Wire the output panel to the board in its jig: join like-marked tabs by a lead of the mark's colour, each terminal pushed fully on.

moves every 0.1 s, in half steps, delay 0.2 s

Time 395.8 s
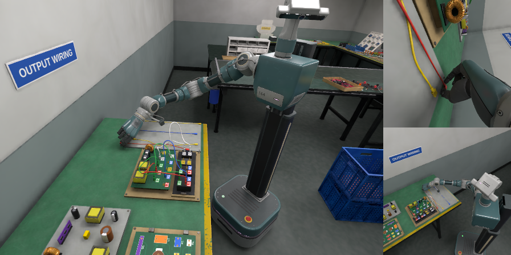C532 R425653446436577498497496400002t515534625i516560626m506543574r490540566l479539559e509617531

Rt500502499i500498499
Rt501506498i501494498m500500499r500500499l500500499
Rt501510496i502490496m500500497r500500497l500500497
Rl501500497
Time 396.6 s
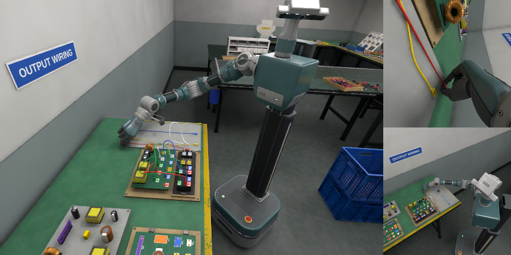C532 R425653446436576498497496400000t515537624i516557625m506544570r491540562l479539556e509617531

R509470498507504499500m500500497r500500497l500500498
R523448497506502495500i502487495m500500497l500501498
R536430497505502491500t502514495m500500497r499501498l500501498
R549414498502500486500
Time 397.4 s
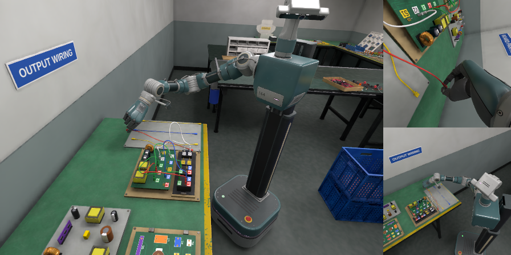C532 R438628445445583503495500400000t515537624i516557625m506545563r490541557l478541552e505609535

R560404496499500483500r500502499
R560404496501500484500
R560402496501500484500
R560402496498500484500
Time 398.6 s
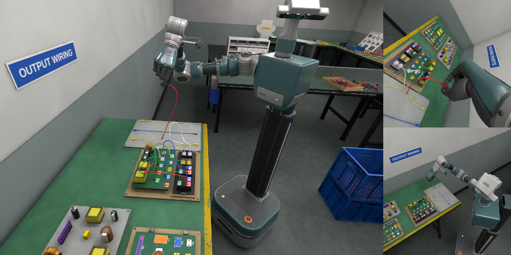C532 R481571443475597501495500400000t515537624i516557625m506545563r490543556l478541551e492582522

R607466488499500488500e495448494
R606476476500500490500e494454479
R603482463498500491500
R590488440499500493500
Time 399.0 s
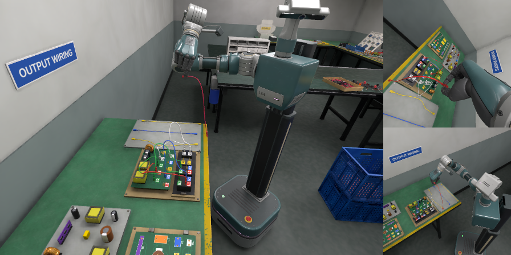C532 R503564440482598501495500400000t515537624i516557625m506545563r490543556l478541551e491571519

R576492421499498493500e498464423
R555494404499498493500
R537498398
R525502392499500496500
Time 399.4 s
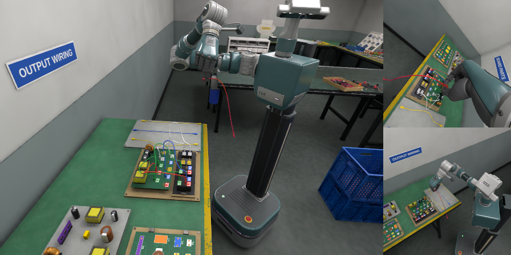C532 R519562425487599501496501400000t515537624i516557625m506545563r490543556l478541551e490563502

R518504390
R516504389
R517510391498502497500
R515526395
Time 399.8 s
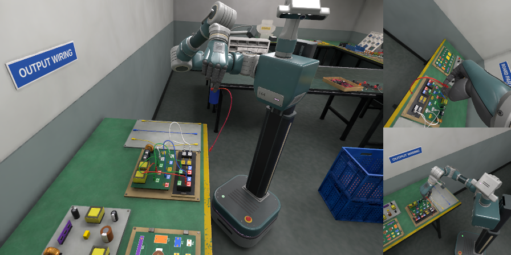C532 R523563401489599502495501400000t515537624i516557625m506545563r490543556l478541551e494561482

R514546403496502495500
R510570424494504495500
R507590447492504493500
R502604470494504492500
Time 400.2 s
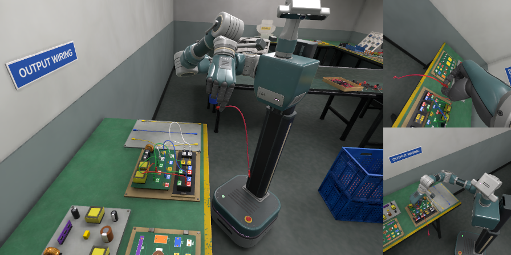C532 R526572381493600500493500400000t515537624i516557625m506545563r490543556l478541551e499565469

R500608487494506492500
R495610496494508492500t503514496l500501500
R486608495494506489500
R463598485495506486500
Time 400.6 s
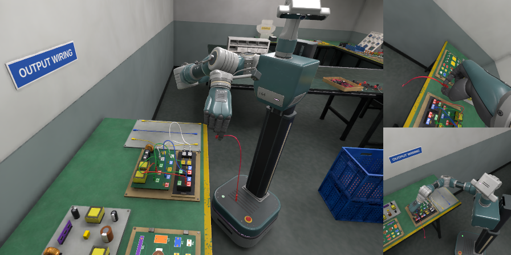C532 R526595376499600496489496401000t515537624i516557625m506545563r490543556l478541551e498581472

R442584474495506481500
R421568470496504478500
R408556470496502478500
R403554476497502480500
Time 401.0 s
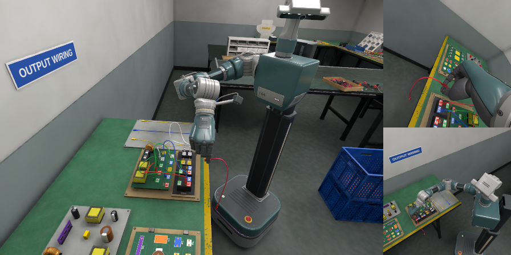C532 R514614372512599493485495401000t516537625i516557625m506545563r490543556l478542551e499593476

R408558483497500480500
R418568495497500482500
R431574503497500487500
R459550506
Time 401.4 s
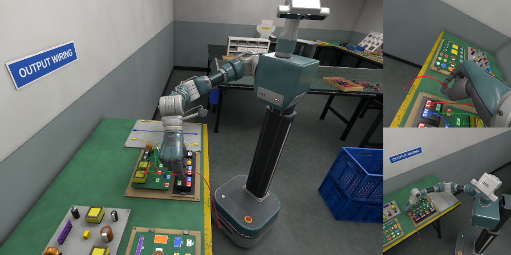C532 R495626368528596491484496401000t516537625i516557625m506545563r490543556l478542551e502598475

hold
hold
hold
R503500500
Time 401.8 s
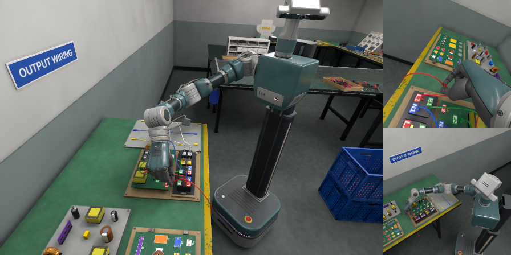C532 R490633369530595491484495401000t516537625i516557625m506545563r490543556l478542551e503600475

R498506504
R482526519499502496500
R471542538499502493500t500515495i502486495
R480532549501500494500
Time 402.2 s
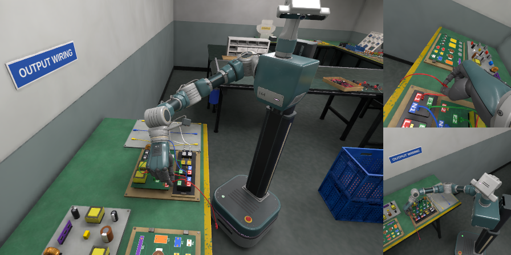C532 R488635370531595490483495401000t516537625i516557625m506545563r490543556l478542551e503602476

R496510544
R504498528
hold
hold
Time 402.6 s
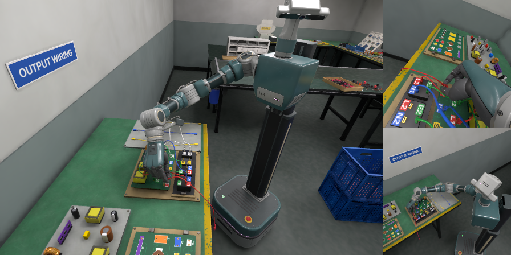C532 R485639379533594490483496402000t515537625i516557625m506545563r490543556l478542551e502605483

R503500498
hold
hold
R503500500
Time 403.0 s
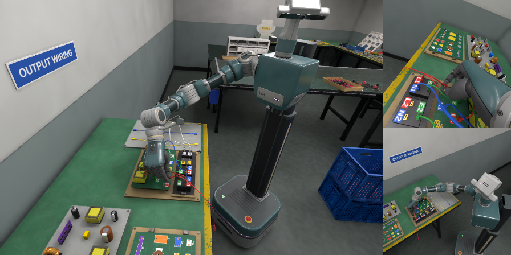C532 R485639379533594491483496401000t515537625i516557625m506545563r490543556l478542551e502605483

hold
hold
hold
hold
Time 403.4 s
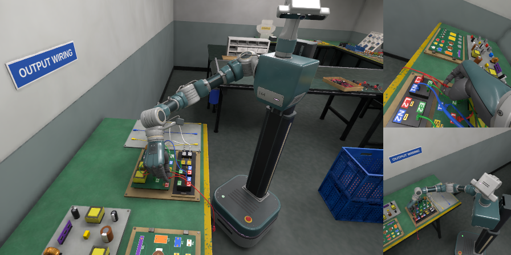C532 R485640379533594491483496401000t515537625i516557625m506545563r490543556l478542551e502605483

R497504500499500488500
R493508501497500477500
R491514502498500474500
R492514503498500478500
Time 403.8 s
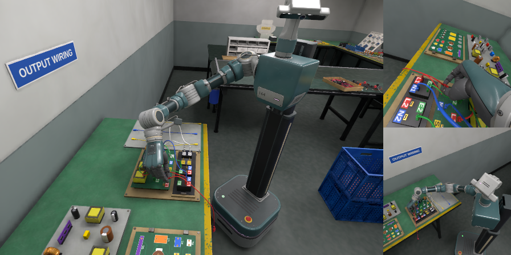C532 R485640379541591490483497402000t515537625i516557625m506545563r490543556l478542551e503605481

R498510501500498487500
hold
R503498500500500500500
hold
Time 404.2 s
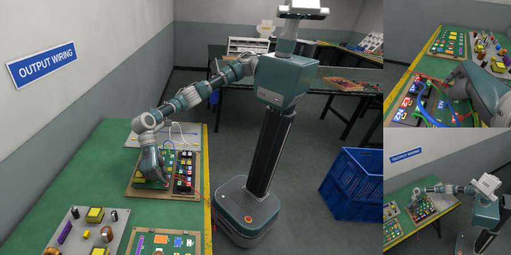C532 R484642379551586490484498401000t515537625i516557625m506545563r490543556l478542551e504606478

hold
hold
hold
R502504499
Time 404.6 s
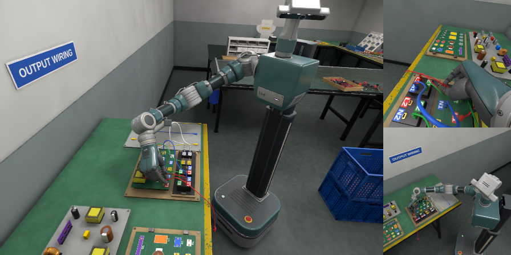C532 R484642379551586490483498401000t515537625i516557625m506545563r490543556l478542551e504606478

R500508500
R498508501
R498504501
R500498500500500510500
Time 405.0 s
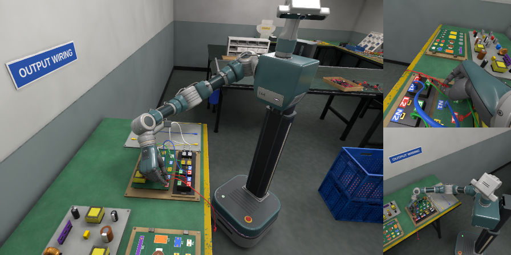C532 R483644379551586490483498401000t515537625i516557625m506545563r490543556l478542551e504606478

R500494500500500520500
R501494502501500524500
R501496502501500524500e489492516
R501496502502500526500
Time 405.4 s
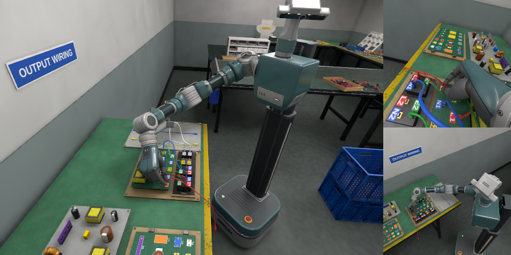C532 R482643379541591490484496401000t515537625i516557625m506545563r490543556l478542551e503606480

R500496500502500526500
R500498500501500524500
R501500502502500522500
R501502502501500514500
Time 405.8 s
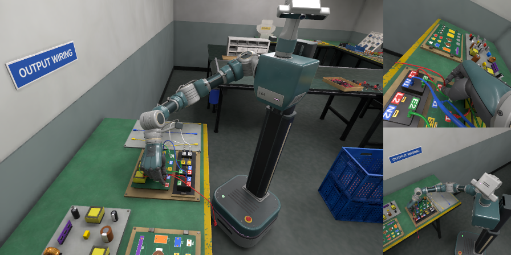C532 R481643379523597491484495401000t516537625i516557625m506545563r490543556l478542551e501604484

R503502500
hold
R503502500
hold
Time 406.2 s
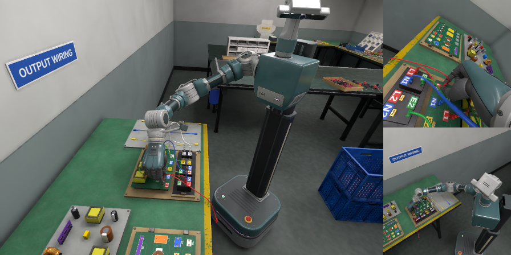C532 R481643379517598492485494401000t516537625i516557625m506545563r490543556l478542551e501604485

hold
hold
hold
hold
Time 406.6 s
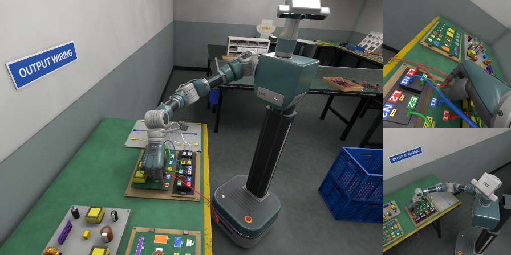C532 R481643379517598492485494401000t516537625i516557625m506545563r490543556l478542551e501604485

R504504502t501516494i503484494
R504508502t502523490i504477490
R504510502t502524489i504476489
R503512500t502524490
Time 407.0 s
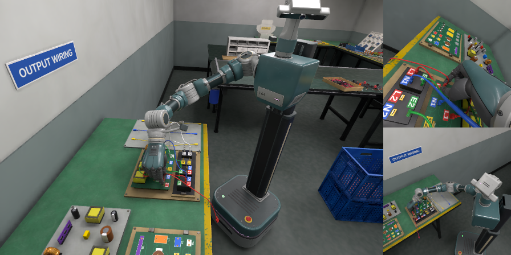C532 R481644379517598492485494401000t516538624i517557626m506545563r490543556l478542551e501604485

hold
hold
hold
hold
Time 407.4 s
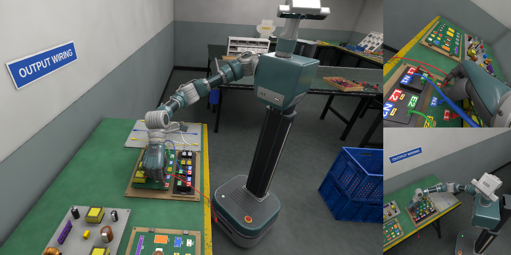C532 R481644379517598491484494401000t516539624i519557626m506545563r490543556l478542551e501605485

hold
hold
Rt502525489i502474488
Rt503527488i503472486
